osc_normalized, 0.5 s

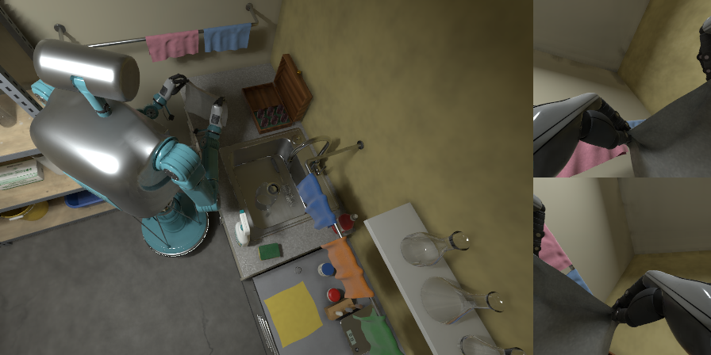R 476 -101 267, 95 24 -20, 21 0 98, 0, tips 15 41 125, 22 48 125, 8 49 125. L 476 101 267, 95 -24 -20, -20 0 -98, 0, tips 13 -43 124, 22 -48 125, 4 -48 126. Base. Camera -224 -552 1278, 42 7 -91, 47 -87 15

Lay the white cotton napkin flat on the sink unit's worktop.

[0.000, 0.000, 0.000, 0.000, 0.000, 0.000, 1.00, 0.000, 0.000, 0.000, 0.000, 0.000, 0.000, 0.000, 0.000, 0.000, 0.000, 0.000, 0.000, 0.000, 0.000, 0.000, 1.00, 0.000, 0.000, 0.000, 0.000, 0.000, 0.000, 0.000, 0.000, 0.000, 0.233, 0.270, -0.338]
